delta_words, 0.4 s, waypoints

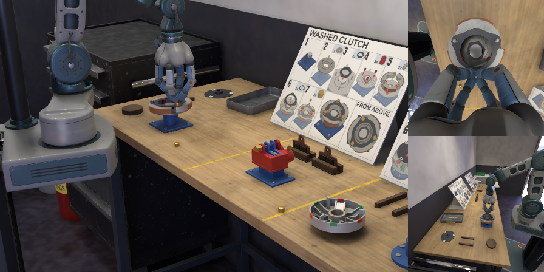R -107 545 1804, 0 100 0, 97 0 -25, 7, tips 0 -13 157, 13 0 157, 0 12 157, -13 0 157. Base. Camera 654, -2 35 94, 100 5 0

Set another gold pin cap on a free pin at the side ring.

R up 19 near 61 tipaway 3 ccw 4 tipright 5 open 11t500493501i507500501m500508500r493500501 B500500500
